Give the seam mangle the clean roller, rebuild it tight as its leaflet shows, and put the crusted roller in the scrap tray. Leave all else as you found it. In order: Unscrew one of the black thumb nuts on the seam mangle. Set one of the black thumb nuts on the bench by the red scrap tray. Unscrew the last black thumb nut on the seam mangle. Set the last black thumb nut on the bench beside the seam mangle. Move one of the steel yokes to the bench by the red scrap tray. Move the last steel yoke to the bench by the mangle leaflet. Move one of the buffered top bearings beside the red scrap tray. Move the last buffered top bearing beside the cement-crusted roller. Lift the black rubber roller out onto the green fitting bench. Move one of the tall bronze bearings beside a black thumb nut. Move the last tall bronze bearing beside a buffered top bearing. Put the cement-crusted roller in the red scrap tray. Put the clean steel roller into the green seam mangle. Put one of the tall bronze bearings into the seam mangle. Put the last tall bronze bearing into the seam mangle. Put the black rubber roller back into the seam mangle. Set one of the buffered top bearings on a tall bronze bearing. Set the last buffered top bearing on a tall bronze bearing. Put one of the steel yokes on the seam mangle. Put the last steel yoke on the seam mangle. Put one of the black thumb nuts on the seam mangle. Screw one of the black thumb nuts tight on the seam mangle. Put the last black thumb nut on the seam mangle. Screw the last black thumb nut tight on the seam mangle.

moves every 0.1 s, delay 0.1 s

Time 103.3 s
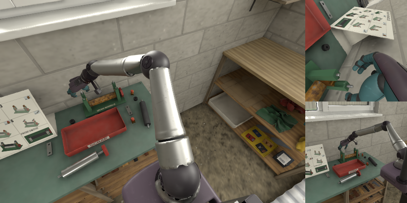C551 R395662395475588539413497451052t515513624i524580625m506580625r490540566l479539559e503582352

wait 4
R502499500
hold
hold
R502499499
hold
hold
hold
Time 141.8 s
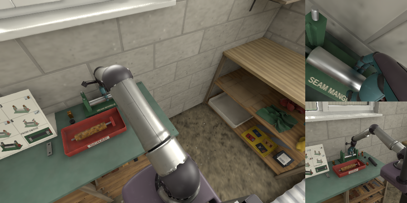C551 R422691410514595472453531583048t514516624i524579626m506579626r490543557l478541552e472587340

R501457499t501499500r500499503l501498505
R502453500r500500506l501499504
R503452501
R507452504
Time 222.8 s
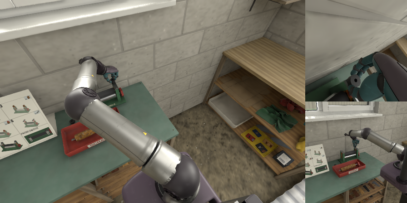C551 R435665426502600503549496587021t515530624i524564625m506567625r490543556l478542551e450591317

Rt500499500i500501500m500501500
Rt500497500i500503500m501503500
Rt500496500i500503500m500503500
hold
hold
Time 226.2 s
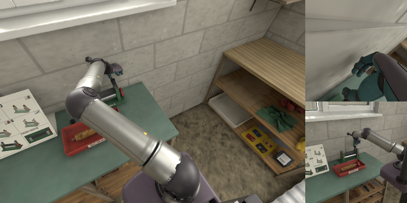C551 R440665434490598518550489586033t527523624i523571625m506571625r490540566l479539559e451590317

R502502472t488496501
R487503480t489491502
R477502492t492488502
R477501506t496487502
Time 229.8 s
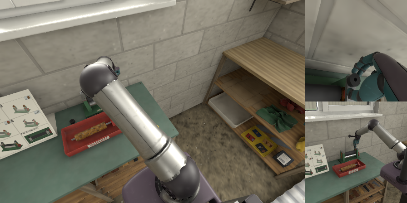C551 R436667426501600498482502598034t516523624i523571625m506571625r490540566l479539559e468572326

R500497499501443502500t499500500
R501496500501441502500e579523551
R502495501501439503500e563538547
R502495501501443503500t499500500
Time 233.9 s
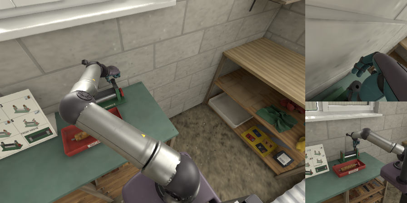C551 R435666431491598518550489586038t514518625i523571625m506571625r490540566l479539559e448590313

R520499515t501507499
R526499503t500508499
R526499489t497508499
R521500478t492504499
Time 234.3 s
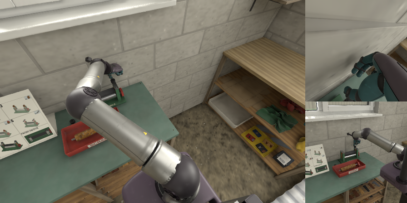C551 R440665435490598519550489586030t523526624i523571625m506571625r490540566l479539559e451591318

R508501472t489498500
R494501474t491492501
R483501484t494490502
R477501496t498489502
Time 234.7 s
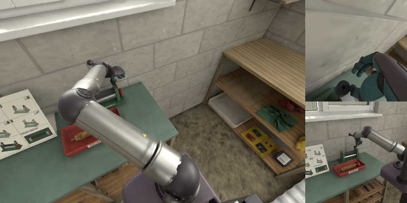C551 R442665428491598518550489586027t511529623i523571625m506571625r490540566l479539559e449586312

R478500510t501492501
R481500516t506494501
R484500512t509500501
R490499504499500500500t509505501
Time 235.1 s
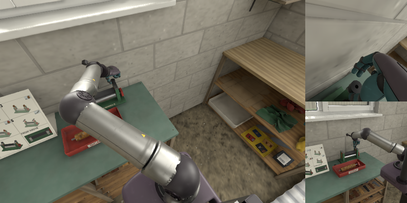C551 R435666430491598518550489586041t509515624i523571625m506571625r490540566l479539559e448590313

R497498494494500497500t505506500
R504498489489500495500t501504499
R509499488486500493500
R510500489486494492500t499501500e508496511
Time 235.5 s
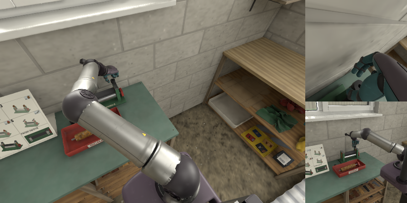C551 R434666428495599511550493587034t516522624i523571625m506571625r490540566l479539559e449591315

R507500493491475494500
R504500496495456497500
R503499498498444499500
R502499498500441500500
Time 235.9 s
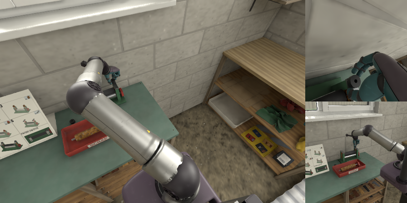C551 R436666426500600499520501598034t515522625i523571625m506571625r490540566l479539559e454584318

R501499499501442501500
R500498499501444501500
R500498500501444501500
R501498500501443502500
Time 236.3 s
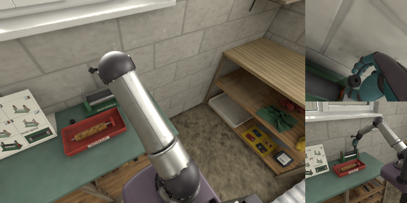C551 R435667425502600499456502590033t516524624i523571625m506571625r490540566l479539559e476569331

R502497501501441502500t498499500
R503496502501438503500
R503496502501446503500t498499500
R504497501500465503500
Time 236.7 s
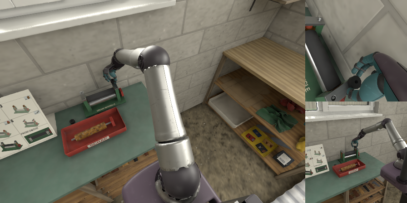C551 R435666425502600500409502541033t515523624i523571625m506571625r490540566l479539559e502575348

Rt501500500
Rt501500500
hold
hold
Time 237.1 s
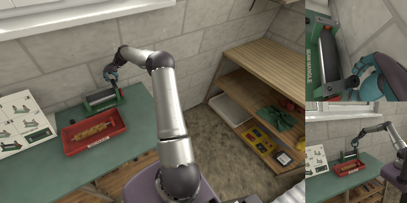C551 R436666425500600500402500520033t515523624i523571625m506571625r490540566l479539559e508583353

R500499500500501500500t500505500i500497500m500495500
R500499499500502500500i500496500
R500499499500507500500t500505500m500495500
R500499499500515500500t500500499i500496501m500495500
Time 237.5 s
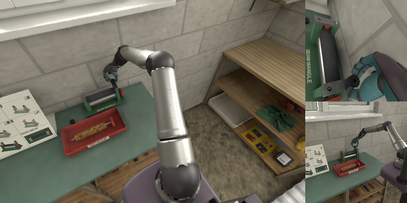C551 R436666426500600500402500522027t515526625i523568625m506567625r490540566l479539559e508583353

R500500498500534500500t500499500
R500501498500551499500i500496500m500499500
R501500497500559499500t502518496i499494498m500493497r500500499l500500499
R502499498501559500500t504535486i498486494m499484492r500500497l500500498
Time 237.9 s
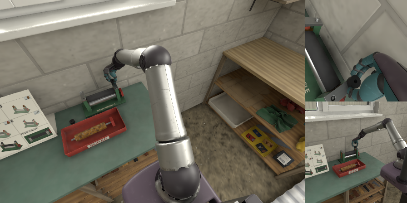C551 R435667425501600499419501558025t515525625i524564626m506566626r490540566l479539559e503575348

R503499500501557500500t506545478i497480491m499477488l501500497
R502498500502555500500t505540480i497481492r500500497
R502497500502555499500t504538481m497475488r500500497l501501497e408528445
R502497500502557499500t504535484i497483494m494479491r500500497
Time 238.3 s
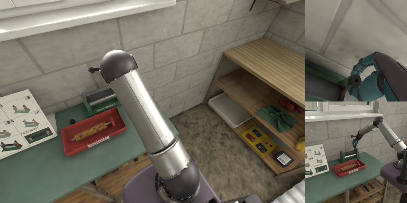C551 R435667425500600498471501596020t515530624i523563625m512566625r490540563l479539556e478569331

R502496500501562499500t504532487i498485495m493480492r500500497l500500498
R502496499502561499500t503526490i498489496m495483493r500500497l500500498
R503497499501544498500t502523492i499491497m498484493l500500498
Rt499518494i499493498m500488495r500501497l500501498
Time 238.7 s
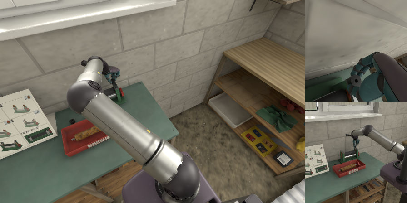C551 R436666426499600499538501593019t518530624i523563625m506565626r491540559l479540553e454584318

R502497498t497514496i499494498m499489496
Rt497516495i499493498m500488495l500501499
Rt497518495r499501499l500501499
hold
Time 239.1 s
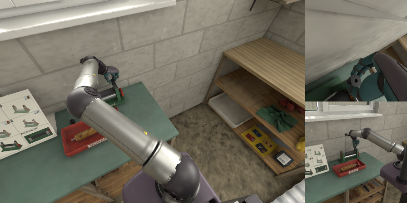C551 R436666425500600500549500587020t518529624i523563625m506566626r490541557l479541551e451591318

R502497498500499500500t498508498i500496499m500494498
R503497498500497500500t500499500i500501500m499500500r501499500l500499501
R503497499500483500500t500497500i500503500m499502500
R502498499500463500500t500495500i499504500m499504500
R502500499499448500500i499503500m500504500
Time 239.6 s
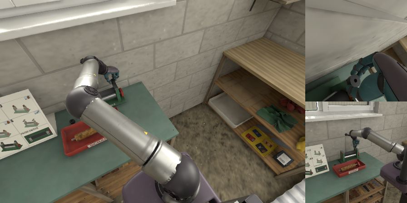C551 R436666425500600500545500589024t519528625i524566625m506567626r491541557l478540552e451589317

R501501499500442500500m500503500
R501500499500441500500t498499500i500501500r500499502l501500502
R499498499501443501500m501500499r499501505l500500503
R499498499501443501500t496499500r499501504l500500503
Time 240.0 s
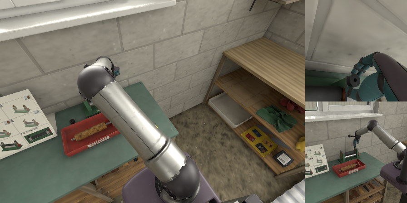C551 R436667426501600498486502599030t519524624i523569625m505571626r491540557l478540552e467573325

R499498499501442502500t496498500r499500503
R500497500501440502500
R501496502502437503500t496497500r500499501l501499501
R502496502502439503500
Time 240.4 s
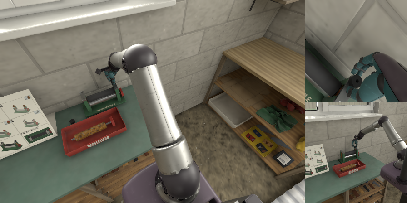C551 R435667425502600498428503569030t517525624i523569625m506570625r490540561l478540555e495571343

R503496502501456503500t498498500
R503496501501476503500t500499500i500501500r500500501l500500501
Rt501500500r500500502l500500502
Rt501501500
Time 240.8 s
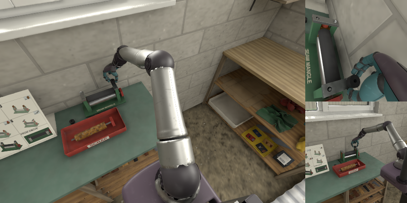C551 R435666425501600500402501522032t514522624i523569625m506570625r490540562l479539556e507583353

Rr500500502l500500502
Rr500500502
Rt500504500i501496500m500495500l500500501
R500499499500501500500
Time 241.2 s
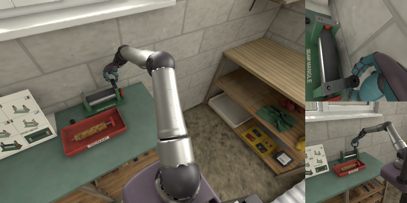C551 R435666426500600500402500520032t515523624i523570625m506570625r490540565l478539559e508583353

R500499499500505500500t500504500i500496500m500495500
R500499499500510500500t500499500m500498500
R500499499500522500500t501511498i499495499m500495498r500501499
R500500498500539499500t502524492i499490496m499490495r500500497l501500497e475466475
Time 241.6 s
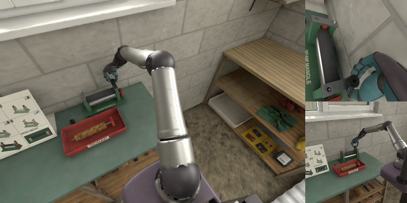C551 R435666426500600500404500527026t515525624i524565625m506565626r490540566l478539559e508582353

R500500498500552499500t503523493i499491497
R500500498500557500500t504526491i498489496m499489495r500500497
R500499499501552501500t505531488i498487496m500486494r500500497l501501498
R500498499502535501500t506535485i498484495m500484493l501501498
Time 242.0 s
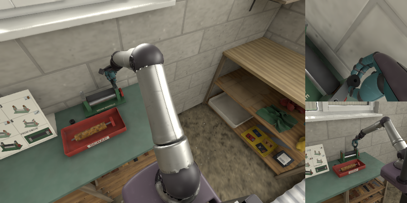C551 R435667426501600499433501574021t513528624i523564624m506564624r490540562l479539556e496571343

R500498500502518500500t507539481i498481493m499481491r500500497l500501498
R500498500t508542479i497480492m499479490l500500498
Rt508539481i496482493m499480491r500501497l500500498
Rt507536484i496484494m499482492l500501498
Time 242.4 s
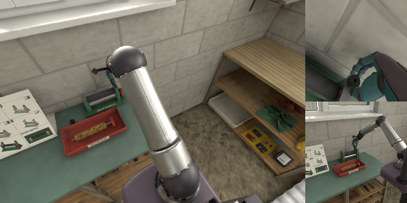C551 R436666426500600500452500588020t514529624i525563624m508564624r490540559l479540554e484568335

R500498499500500500500t506532487i497487495m497485494l500501498
R501499500500512500500t506527490i498489496m498488495r499501499
R501500500499529500500t506524492i498490497l500501499
R501500500500544499500t505522493i498491497m499489496r500501499
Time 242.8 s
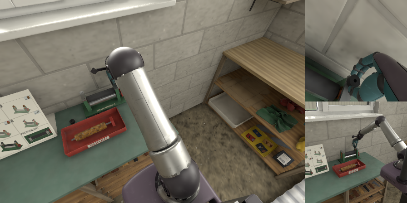C551 R435666426500600500458500591021t515528624i524564625m506564625r490541557l478541551e482568334

R501499500500553499500t503522493m500490496r500501499
R500498500501557499500t503525491i499488496m500489496
R500498500502558499500t503528489i499487495m500489495r500501499
R500498500502548499500t503530488i498486495m500488494
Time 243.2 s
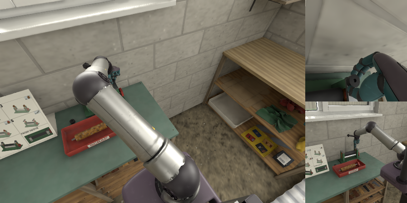C551 R436666426500600498516502599021t516528624i523564625m506563624r490542556l478542551e460578321

R500498500502531499500t503531487m500487494
Rt504532487
Ri498486495m499486494
hold
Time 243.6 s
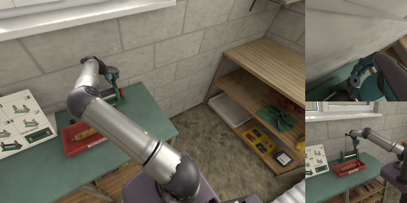C551 R436666426500600500549500587021t514528624i523563624m506564625r490543556l478542551e451590318

Rt505531487
Rt504524492i499490497m500489496
R502498500500499500500t501508498i500496499m501496499
R502498500500495500500t500499500i500501500m500501500
R502498500499477500500t500497500i500503500m500503500
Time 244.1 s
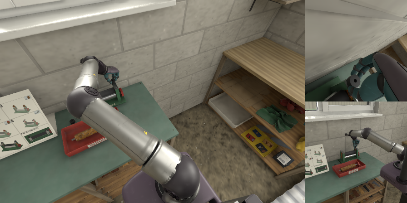C551 R436666426500600500549500587022t514528624i524564625m505564625r490543556l478542551e451591318

R501499500499458500500t500497500i499504500m500504500
R502500499500446500500i500503500
R503500499500442500500i499500500
R502500498501443500500i501500500m500501500r500499502l500499502
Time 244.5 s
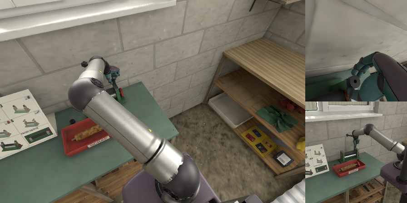C551 R436666426500600499514501599029t514524624i523568625m505568625r490543556l478542551e458580320

R501498498501444501500t501499500i500501500r500499504l501498503
R500498498501444501500
R500498499501442502500r500500503l501499502
R501497501501440502500r500500502l500500502e580525552
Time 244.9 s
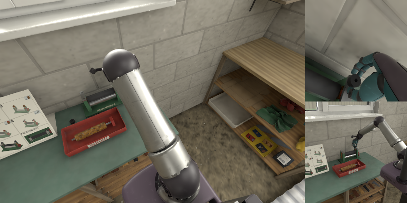C551 R436667425502600499451502587029t516525624i523568625m506569625r490542559l479540554e483569335

R502496502500438502500t498498501
R503496502500444503500r500499501
R504497501500462503500t499500500r500499501l500500501
Rt500501500m501501500r500500502l500500502
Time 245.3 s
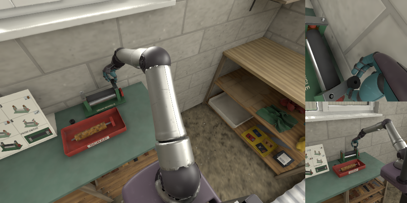C551 R435666425502600500407502536032t515522625i523569625m505569625r490541561l478540555e504578350

Ri501501501r500500502
Rr500500502l500500502
Rr500500502
Rt500504500i500497500m500497500r500499503l501499502
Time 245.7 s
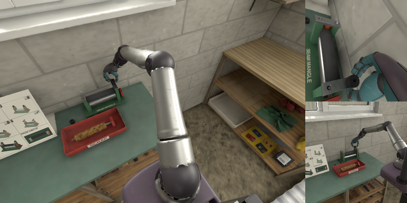C551 R436666426500600501402500520032t515523624i524570625m506570625r490541563l478540557e507583353

R500499499500501500500t500506500i500494500m500495500
R500499499500502500500
R500499499500506500500t500505500i500496500m500495500
R501499499500512500500t502515496i499493498m500495498r500500499l500500499
